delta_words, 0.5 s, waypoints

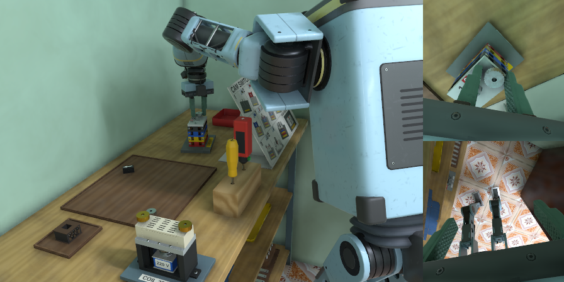R 496 271 1164, 0 100 0, 98 0 18, 110. L -69 454 1330, -2 100 -1, 92 2 38, 33. Base. Camera 572, -2 39 92, 100 4 0

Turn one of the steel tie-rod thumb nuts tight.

R right 0 tipaway 0 L up 1 tipaway 1 ccw 66 B499500500
